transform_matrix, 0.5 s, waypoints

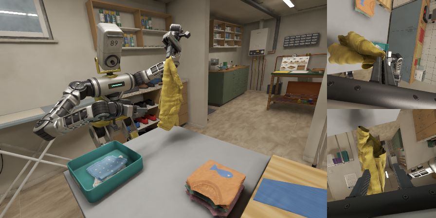R 443 -62 228, -5 96 -27, -100 -5 0, 53. L 486 122 468, 31 -66 -69, -11 -74 66, 3. Base. Camera 1044 -481 460, -69 66 -31, 71 70 -7
right matrix: 0.017 -0.999 -0.052 0.443 -0.272 -0.054 0.961 -0.062 -0.962 -0.002 -0.272 0.228; gripper: 0.053
left matrix: 0.945 -0.112 0.307 0.486 0.125 -0.743 -0.657 0.122 0.302 0.660 -0.688 0.468; gripper: 0.003
base: 0.000 0.000 0.000

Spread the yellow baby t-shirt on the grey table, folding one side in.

right matrix: 0.025 -0.995 -0.100 0.451 -0.243 -0.103 0.965 -0.062 -0.970 0.000 -0.244 0.226; gripper: 0.050
left matrix: 0.924 -0.328 0.197 0.488 -0.105 -0.712 -0.694 0.121 0.368 0.620 -0.693 0.468; gripper: 0.000
base: 0.000 0.000 -0.001
